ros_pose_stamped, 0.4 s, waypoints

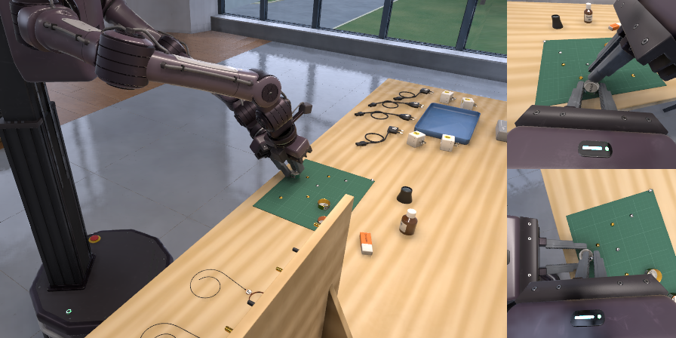R 659 -273 41, 38 30 -87, 64 -77 1, 8. L 649 -250 20, 52 -69 -50, -80 -60 0, 29. Camera 451 -1196 602, 8 85 -52, 100 -9 1
right_pose: {position: {x: 0.6585, y: -0.2726, z: 0.0415}, orientation: {x: -0.911, y: -0.328, z: -0.237, w: 0.082}}
right_gripper: {position: 0.0079}
left_pose: {position: {x: 0.6486, y: -0.2497, z: 0.0196}, orientation: {x: 0.774, y: -0.389, z: 0.446, w: 0.224}}
left_gripper: {position: 0.0289}

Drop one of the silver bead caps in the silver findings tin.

right_pose: {position: {x: 0.6524, y: -0.2601, z: 0.0415}, orientation: {x: -0.893, y: -0.324, z: -0.295, w: 0.106}}
right_gripper: {position: 0.0139}
left_pose: {position: {x: 0.6489, y: -0.2496, z: 0.0195}, orientation: {x: 0.774, y: -0.388, z: 0.447, w: 0.225}}
left_gripper: {position: 0.0260}
